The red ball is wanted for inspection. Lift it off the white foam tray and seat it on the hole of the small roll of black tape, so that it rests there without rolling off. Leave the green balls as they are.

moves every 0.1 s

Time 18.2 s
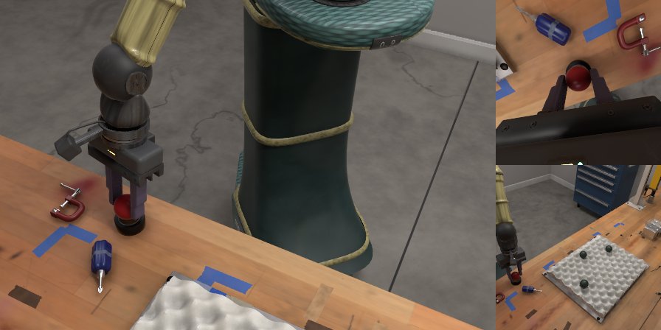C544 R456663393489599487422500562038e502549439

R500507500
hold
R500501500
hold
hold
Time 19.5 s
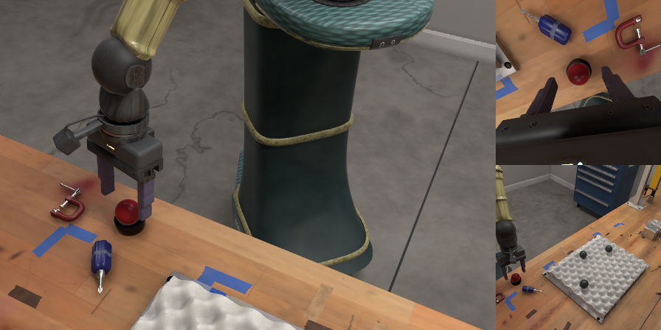C544 R456657394489598486422500562072e503547440

R502452503
R502453504
R502462504
R502478501500500500500
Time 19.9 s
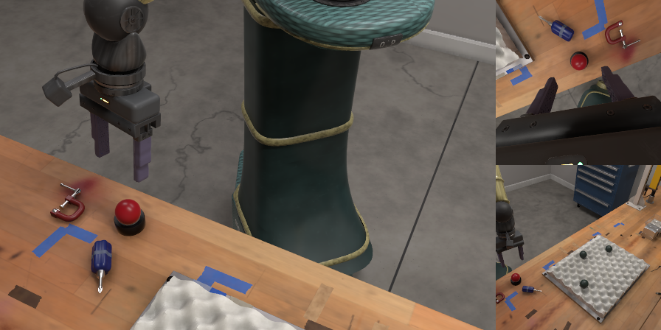C544 R457639395489598486422500562072e509536447

R501492500
hold
hold
hold
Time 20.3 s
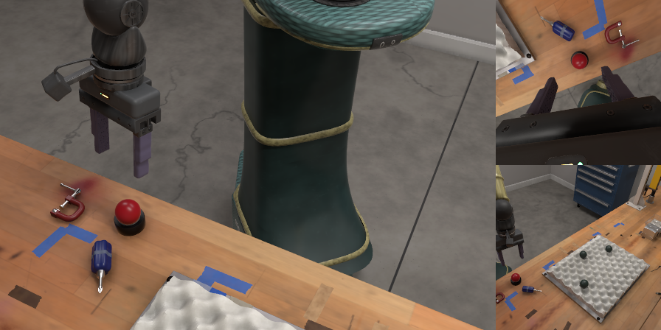C544 R457638395489598486422500562072e509535447

hold
hold
hold
hold
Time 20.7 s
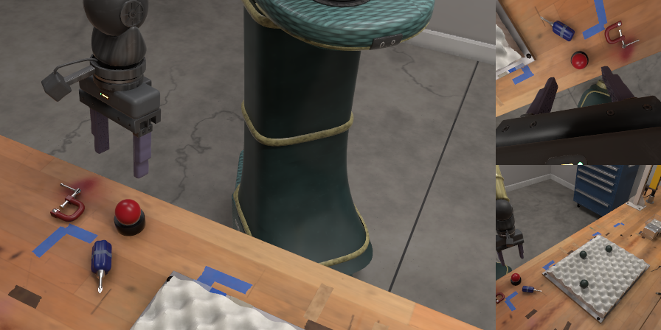C544 R457638395489598486422500562072e509535447

hold
hold
hold
hold
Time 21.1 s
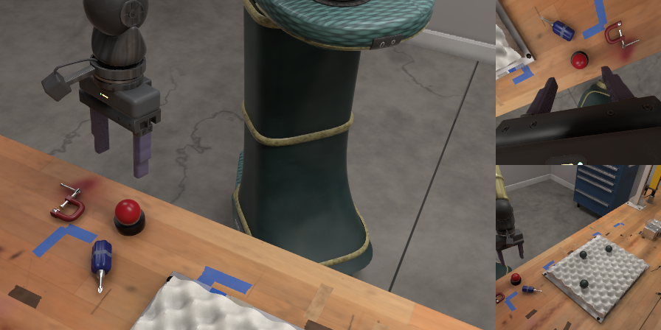C544 R457638395489598486422500562072e509535447

done
